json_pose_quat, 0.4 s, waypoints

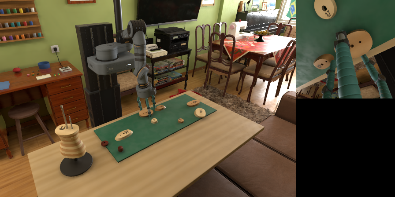R 347 128 824, -1 18 -98, 6 -98 -18, 89. Base. Camera 1224 -502 1526, -71 51 -49, 58 81 -1
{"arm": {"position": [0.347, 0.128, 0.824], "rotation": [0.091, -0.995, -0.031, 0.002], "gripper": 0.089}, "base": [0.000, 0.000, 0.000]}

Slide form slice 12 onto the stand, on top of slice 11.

{"arm": {"position": [0.347, 0.128, 0.869], "rotation": [0.092, -0.995, -0.031, 0.001], "gripper": 0.081}}
